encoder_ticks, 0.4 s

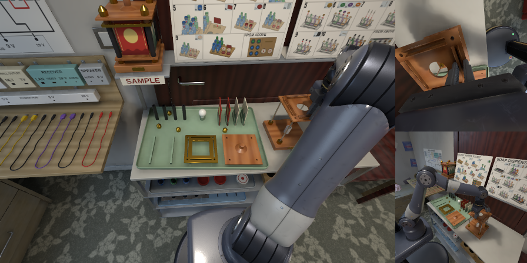R joints 39 35 67 0 78 49, 452 -320 214, -1 0 -100, -100 -3 1, 14. Torso joints 492. Base. Camera 16 148 691, 62 -3 -78, -6 -100 0
2493,2450,2816,2046,2931,2605,14,492,0,0,2048

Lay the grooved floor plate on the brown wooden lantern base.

2493,2454,2828,2042,2911,2602,0,492,0,0,2048
